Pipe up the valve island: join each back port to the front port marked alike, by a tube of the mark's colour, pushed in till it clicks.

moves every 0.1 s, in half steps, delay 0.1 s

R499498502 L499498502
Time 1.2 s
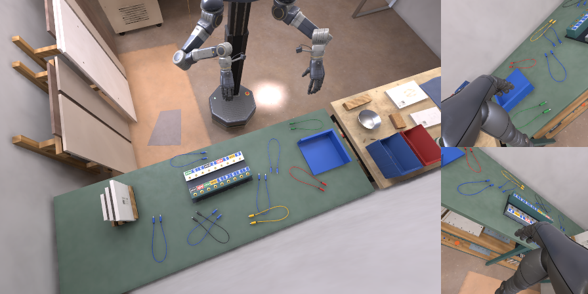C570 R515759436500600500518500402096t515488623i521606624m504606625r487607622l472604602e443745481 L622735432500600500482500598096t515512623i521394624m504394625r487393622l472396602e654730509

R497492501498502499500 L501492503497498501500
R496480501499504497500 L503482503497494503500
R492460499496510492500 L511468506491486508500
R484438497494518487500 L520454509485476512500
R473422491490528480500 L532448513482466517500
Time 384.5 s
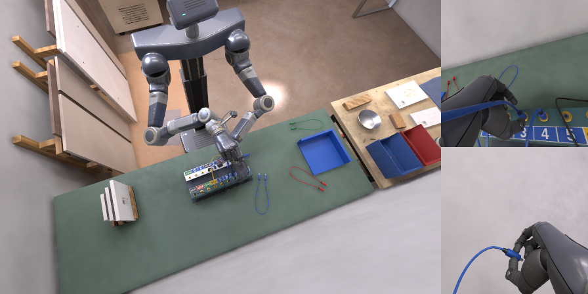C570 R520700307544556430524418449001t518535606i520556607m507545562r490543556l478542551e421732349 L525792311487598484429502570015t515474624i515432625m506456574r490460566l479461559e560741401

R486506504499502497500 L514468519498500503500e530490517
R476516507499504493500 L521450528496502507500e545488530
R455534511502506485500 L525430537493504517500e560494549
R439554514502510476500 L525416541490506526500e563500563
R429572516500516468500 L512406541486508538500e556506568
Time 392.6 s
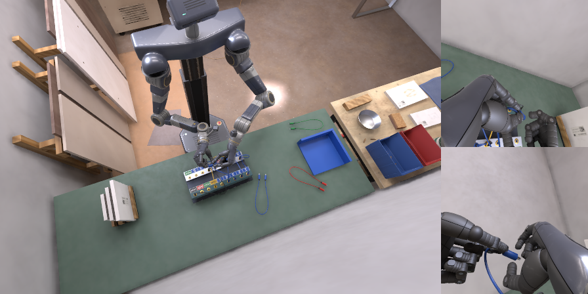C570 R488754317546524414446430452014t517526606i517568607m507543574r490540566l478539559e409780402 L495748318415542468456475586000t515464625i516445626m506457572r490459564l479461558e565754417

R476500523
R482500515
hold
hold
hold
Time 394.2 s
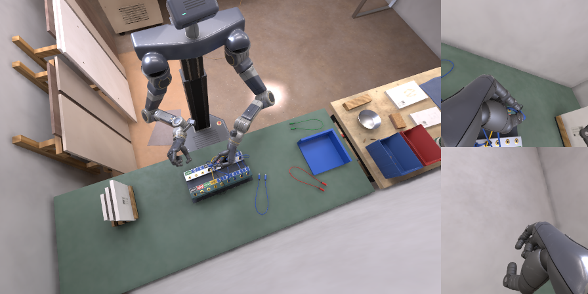C570 R458728310545526415445433450014t517526606i517568607m507543574r490541566l479539560e393775403 L495748318415542468456475586000t515464625i516445626m506457572r490459564l478461558e565754417

R398462457538512480500e442432420
R400466458547514478500e447418414
R401470456553514475500e454412417
R403476455551512474500e464412432
R416486462545512477500e475426450
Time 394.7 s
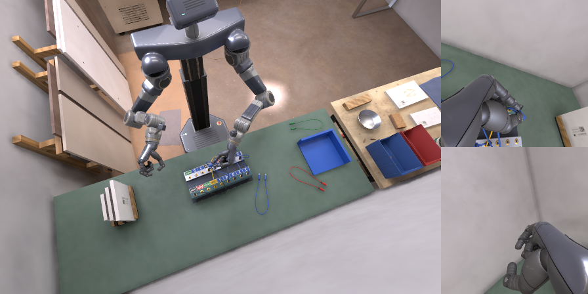C570 R427717296544551426428472437014t517526606i517568607m507543574r490541566l479539560e376752381 L495748318415542468456475586000t515464625i516445626m506457572r490459564l478461558e566754417

R428496469540510481500e485442462
R451504477528508486500e494462474
R471508486517506491500
hold
R493504501503500499500
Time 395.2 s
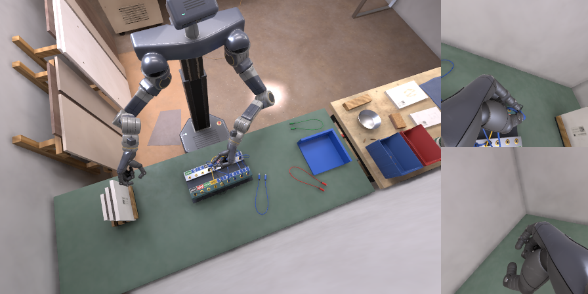C570 R414717290547564439421499438014t517526606i517568607m507543574r490541566l479539560e373743376 L495748318415542468456475586000t515464625i516445626m506457572r490459564l478461558e566754417

hold
hold
R497500501 L489500503502500497500
R497500501 L480500507503498490500
L465508513507496479500e495478472
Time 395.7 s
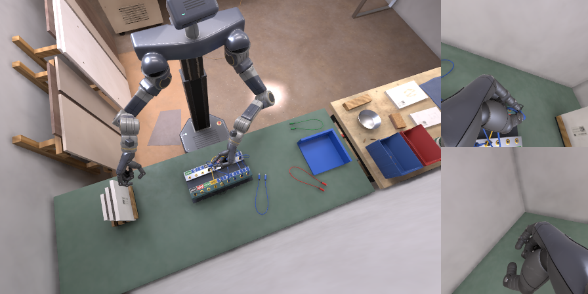C570 R413717290547564440421500438014t517526606i517568607m507543574r490541566l479539560e373743376 L495748318415543469456475586000t515464625i516445626m506457572r490459564l478461558e565754417

L453522515511492467500e488468456
L447542516514490458500e473466446
L447560516516488451500e459464438
L455570511518488448500
L461576508518488446500
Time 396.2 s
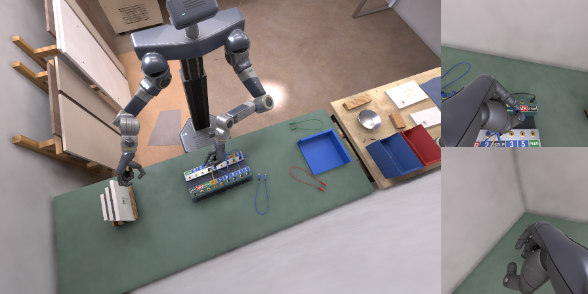C570 R413717290547564440421500439014t517526606i517568607m507543574r490541566l479539560e373743376 L484758322436571469442483580000t515464625i516445626m506457572r490459564l479461558e559746404

L468580508518488448500
L474584506517488450500e422478459
L482584504514490458500e429488472
L487578502510492469500e442502486
L492570502506496481500e461512496
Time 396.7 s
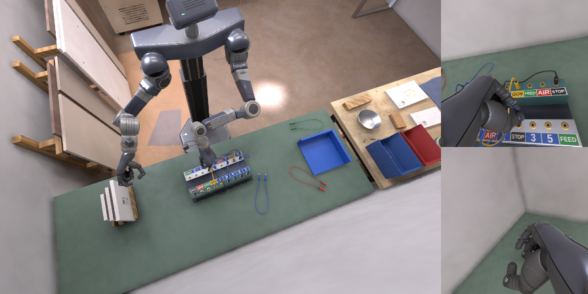C570 R413717289547564440421500439014t517526606i517568607m507543574r490541566l479539560e373743376 L478784324482596479429502571000t515464625i516445626m506457572r490459564l479461558e535740391

L495554502503498490500e478514502
L496538503
L499522502
L497508501
hold
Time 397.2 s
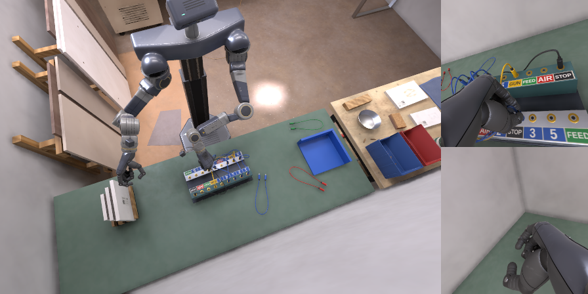C570 R414717289547564440421500438014t517526606i517568607m507543574r490541566l479539560e373743376 L478795324489598481428505570000t515464625i516445626m506457572r490459564l479461558e532743391

hold
L493502501496500500500
L489504496492500502500
L485506494489500503500
L483508493486500504500
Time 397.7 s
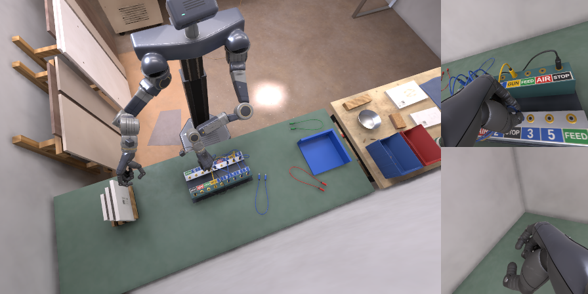C570 R413717289547564440421500438014t517526606i517568607m507543574r490541566l479539560e373743376 L477796323487597477428507569000t515464625i516445626m506457572r490459564l479461558e531744392

L487508495
L492506498
hold
hold
hold
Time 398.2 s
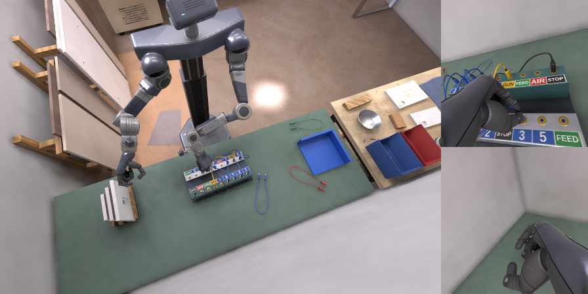C570 R413717289547564440421500438014t517526606i517568607m507543574r490541566l479539560e373743376 L475797322486595472428510569000t515464625i516445626m506457572r490459564l479461558e530745392

L498502499
L501506498
L500510500501500498500
L497512501502500497500
L495516502506500494500
L496520503509500491500
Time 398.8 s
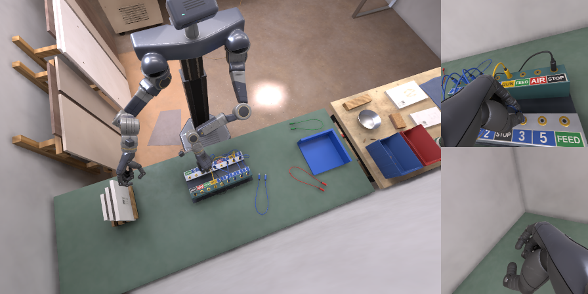C570 R414717290547564440421500438014t517526606i517568607m507543574r490541566l479539560e373743376 L475799321487596473429510569000t515464624i516445626m506457572r490459564l479461558e529745392

L498522503507500492500
L498522503
L501512503
L501504503
L499504502
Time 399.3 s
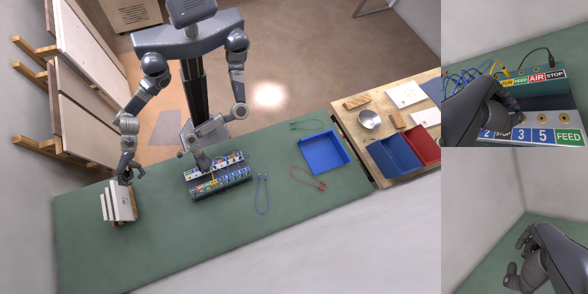C570 R413717290547564440421500439014t517526606i517568607m507543574r490541566l479539560e373743376 L475800322491597476429511570000t516463624i516445626m506457572r490459564l479461558e527744391

L499504502
hold
hold
Li501504499
Lt499500500i500501499m500500501l500500501
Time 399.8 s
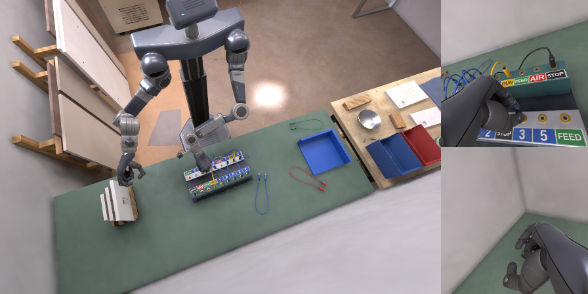C570 R413717290547564440421500438014t517526606i517568607m507543574r490541566l479539560e373743375 L475800322491597476429511570000t516464624i516445626m506457572r490459564l479461558e527744391

Lt499504500i500495499m500500502r500500501
Lt499507500i499491499r500500502l500500501
Lt499507500i499490499m500500502l501500501
Lt499505500
Li500497500
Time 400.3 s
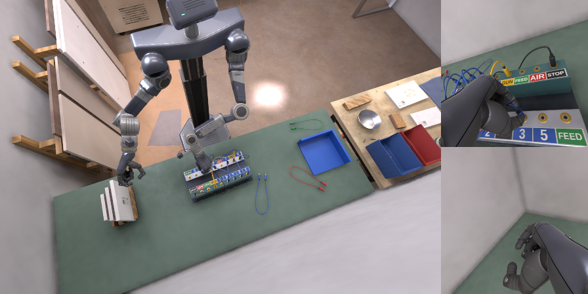C570 R414717289547564440421500438014t517526606i517568607m507543574r490541566l479539560e373743375 L475800322491597477429510570007t515469624i516438625m506457574r490459566l478461559e527744392

hold
hold
Li499500500
hold
Lm500499500
Lt500499500
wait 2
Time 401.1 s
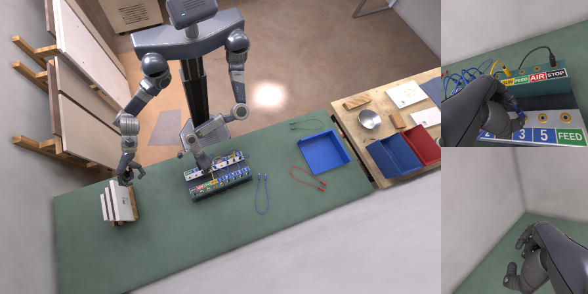C570 R413717289547564440421500438014t517526606i517568607m507543574r490541566l479539560e373743376 L475800322491597477429510570011t515471624i515435625m506456574r490459566l479461559e527744392

hold
Lm499500501
L497502501
Lm499501501
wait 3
Lm500500499
L496498500t500495500i500504500m501500499
L497496498
L497494498t500495500i500504500
Lt500495500i500505500e502492497
Lt500495500
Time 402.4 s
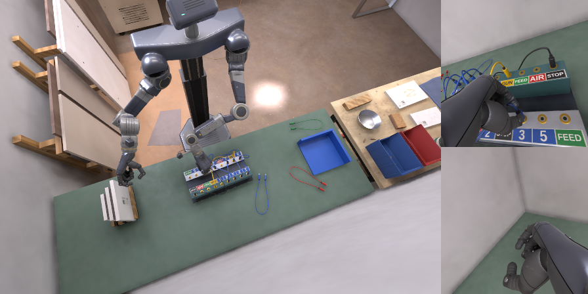C570 R413717289547564440421500438014t517526606i517568607m507543574r490541566l479539560e373743376 L475800321491597477429510570003t515466624i515439625m506457574r490459566l479461559e527744391

Li501505500
Lt501496499i501504499r500500499
Lt501492497i502508497m500500498r500500497l500500498
Lt501490497i502509497m500500497
Li501510497m500500497r500500497l500500497
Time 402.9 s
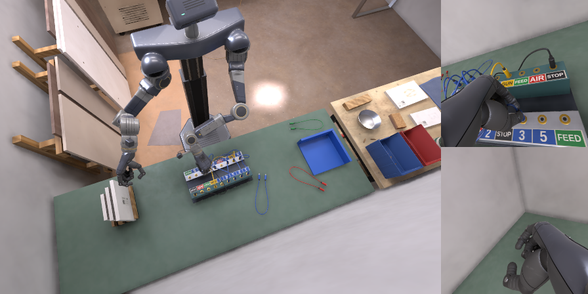C570 R413717290547564440421500438014t517526606i517568607m507543574r490541566l479539560e373743376 L475799321491597477429510570000t515462624i516443625m507457574r490459565l479461559e527743391

Lt501490497m500500497r500500497
Lm500500497r500500497l501499498
Lm500500497r500500497l501499498
Lm500500497r500500497l501499498
Lm500500497l500500498
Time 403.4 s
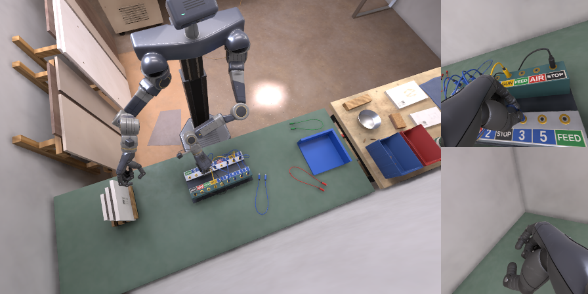C570 R413717290547564440421500438014t517526606i517568607m507543574r490541566l479539560e373743376 L475799321491597477429510570000t515462624i516444625m507457569r490459561l479460555e527743391

Lm500500497r500499497l500500498
hold
Lm500500497l500499498
L498504503502500501500
L497506505m500499498r499499499
L496512507503500502500
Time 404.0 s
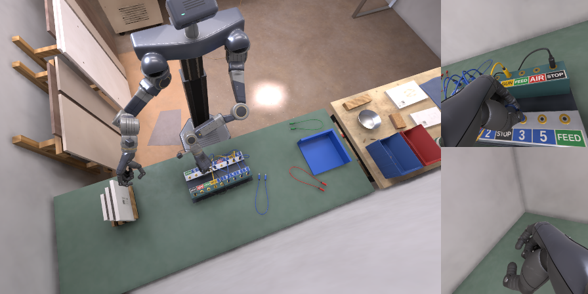C570 R413717289547564440421500438014t517526606i517568607m507543574r490541566l479539560e373743376 L475799321491597477429510570000t515462624i516444625m507456564r490459557l479459552e527743391

L498518508
L499524506t501489496i502510496r500499499
L500530504t500489496i502511496
L500530504t500488496i502512496
L500528504504500500500t499492498i501509498
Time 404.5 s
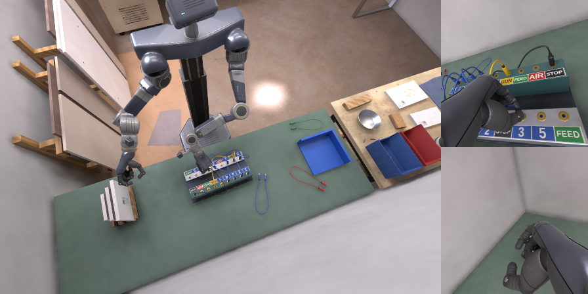C570 R413717290547564440421500439014t517526606i517568607m507543574r490541566l479539560e373743376 L474800322490597477429509570000t517461624i516443625m507455563r490457556l478459551e527744392

Lt499494498i501507498m500500502r500500502l500500501
Lm500500503r500501503l500501502
L501528507
hold
Lm500501502r500500501l501500501
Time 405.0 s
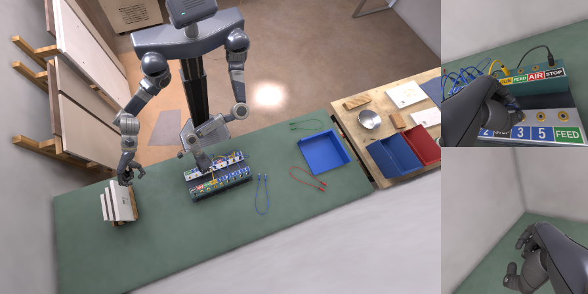C570 R413717290547564440421500438014t517526606i517568607m507543574r490541566l479539560e373743376 L474801322489597477429509570000t517461624i517443625m507455566r490458559l478460553e527744392

L501530507
L501536507
L501540507
L501546510
L501542510
L499526506
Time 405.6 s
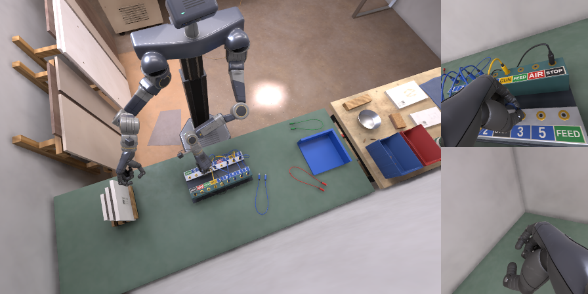C570 R414717290547564440421500438014t517526606i517568607m507543574r490541566l479539560e373743376 L475802322489597477429509570000t518460623i517442626m507456567r490458560l479459554e527745392

L496514503
L497502501
L496498503
L496498503
Lt499492498i501509497
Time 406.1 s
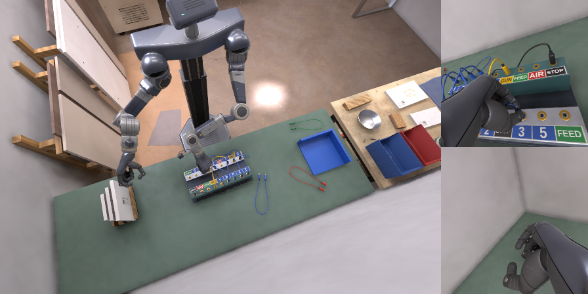C570 R414718289547565440421500438014t517526606i517568607m507543574r490541566l479539560e373743375 L475801322489597479429507570000t517461624i516443626m507456567r490458560l479459554e527745392

Lt499491497i501510496m500499499
Lt500490497i502512496m500499498r500500499l500500499
Lt500489496r500500498
Ri500500501 Lt500488496i502514495m500500498l500499498
Rt500498504i499504506 Lm500500498r500499498
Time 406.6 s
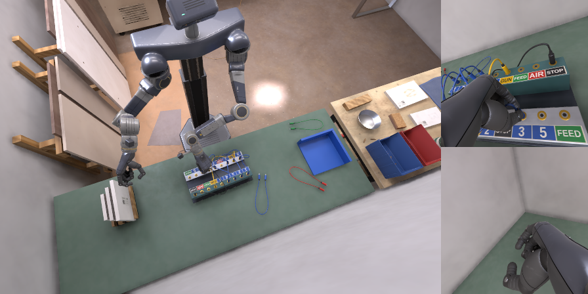C570 R413717289547564440421500438014t517526606i517568607m507543574r490541566l479539560e373743376 L475801322489597479429507570000t516460624i517443626m507455565r490458558l479459553e527745392

Rt501488514i498515515
Rt500474518i498529516
Rt500467512i499532509
Rt499473504
Rt498485499
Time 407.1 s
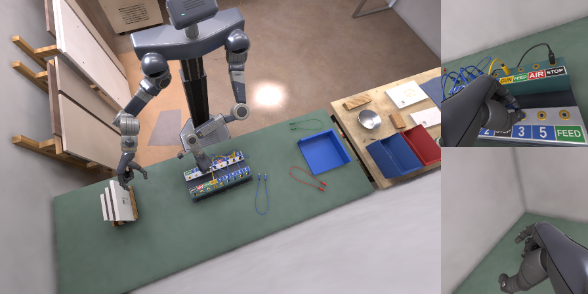C570 R413717289547564440421500438052t518503624i515596625m507543574r490541566l479539560e373743376 L475801322489597479429507570000t516460624i516443626m507455564r490457557l478459552e527745392

Rt498494499
Ri500501500
hold
Lm500500499r499500499l500500499
Lt499494498i501508497m500500501r500501501l500500501
Lt499505500i500498499m499500504r500501502l500501502
Lt498513501i499491500m499500507r500501506l500501505
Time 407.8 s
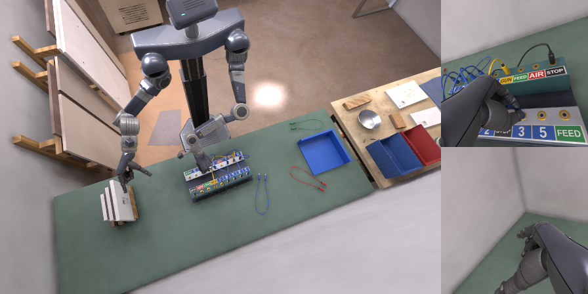C570 R414717289547564440421500438072t515488623i515605624m507543574r490541566l479539560e373743376 L475801322489597479429507570000t516460624i516442626m507455564r490458557l478459552e527745392

Lt499514500i499490500m500501505r500501505l500501504
Li499491500m500500503r500501503
Lt500504500i500496500m500500502r500500502l500500502
Li500499500m500500502r500500502
Li500501500m500500502
Lm500500503r500500502l501500501
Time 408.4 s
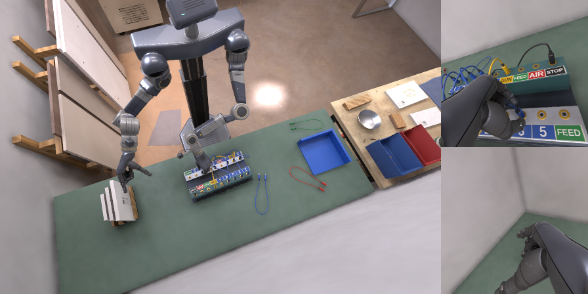C570 R413717289547564440421500438072t515488623i515605624m507543574r490541566l479539560e373743376 L474801322489597479429507570015t515474625i515432625m506456571r490459564l478460557e527745392

Lm500500503
Lm500500503
Lm499500503r500501501l500501501
L500494504e506494497
L505486507e514492496
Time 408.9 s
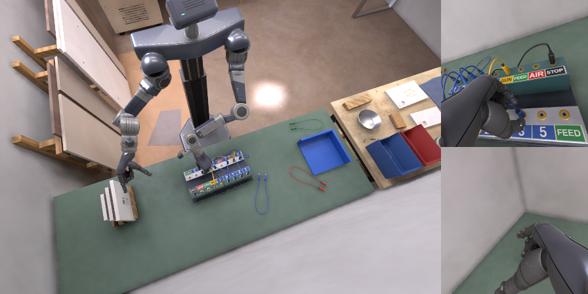C570 R413717289547564440421500438072t515488623i515605624m507543574r490541566l479539560e373743376 L475801323489597479429507570014t515474625i515432625m506456575r490460566l478461559e528744392

L508472511e520492497
L511456513m500500499l501500501e524488497
L515438510500498500500e528480495
L521426507e529476493
L537424503500494500500e539476496
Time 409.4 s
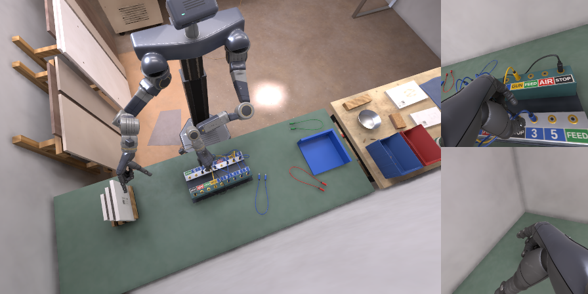C570 R414717290547564440421500438072t515488623i515605624m507543574r490541566l479539560e373743376 L478789325489597479428507569014t515474625i515433625m506456575r490460566l479461560e533741391

L558432498499490502500e549478502
L583448496498484503500e562486512
L601462495498480503500e569492520
L610476495498478503500e570502530
L613484494498478503500e567504535
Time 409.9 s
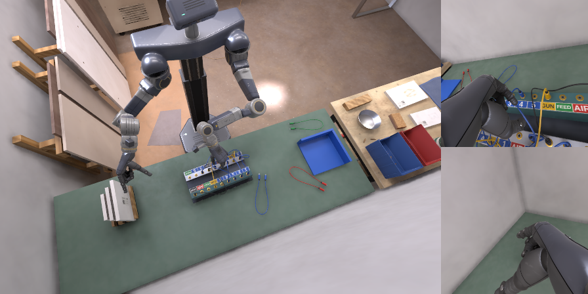C570 R414717289547564440421500438072t515488623i515605624m507543574r490541566l479539560e373743376 L504773324490596475418506557014t515474625i515433625m506456575r490460566l479461560e551737394

L613492494498478503500e564504538
L613496494496478503500e560504540
L613502494496478503500e555506542
L615506495497478505500e548506541
L615512495497478505500e542506539
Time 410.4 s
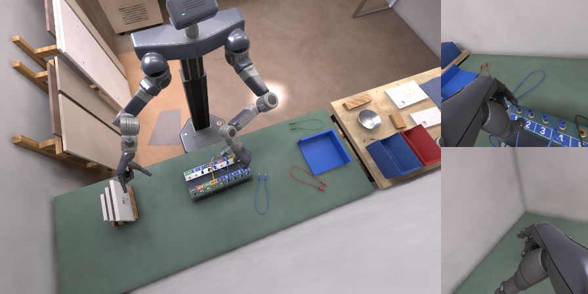C570 R413717289547564440421500438072t515488623i515605624m507543574r490541566l479539560e373743376 L533772322491595471409504541014t515474625i515433625m506456575r490460566l479461560e564738403

L613518494496478503500e534508537
L609528494496478503500e526512535
L601538495498478503500e519514531
L586546498498482503500e513514526
L565546497497486501500
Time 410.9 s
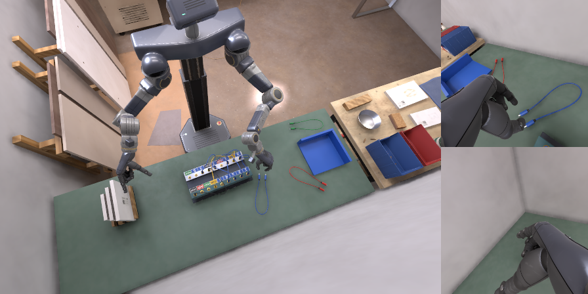C570 R414717290547564440421500438072t515488623i515605624m507543574r490541566l479539560e373743376 L564780320494594468402501521014t515474625i515433625m506456575r490460566l479461560e573740413

L539538499498492499500
L518528501500496500500
L506512501
hold
hold
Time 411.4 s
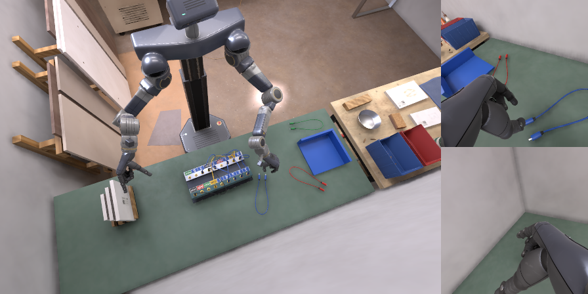C570 R413717289547564440421500438072t515488623i515605624m507543574r490541566l479539560e373743376 L573788320495594467401500515014t515474625i515433625m506456575r490460566l479461560e573743415

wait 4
L495498502
hold
hold
hold
Lt500501500i500498501
Lt500509501i499489502
Lt500522502i499475502
Lt500532499i500468498
